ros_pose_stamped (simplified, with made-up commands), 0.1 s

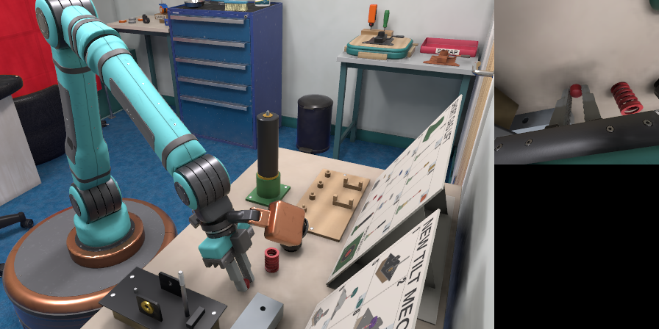R 652 -417 16, 34 -12 -93, 34 94 0, 18. Camera 781 -970 606, -18 85 -50, 98 19 -3
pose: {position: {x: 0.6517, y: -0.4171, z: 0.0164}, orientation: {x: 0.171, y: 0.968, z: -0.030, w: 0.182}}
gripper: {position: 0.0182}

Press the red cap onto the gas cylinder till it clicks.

pose: {position: {x: 0.6518, y: -0.4173, z: 0.0232}, orientation: {x: 0.171, y: 0.968, z: -0.031, w: 0.182}}
gripper: {position: 0.0002}
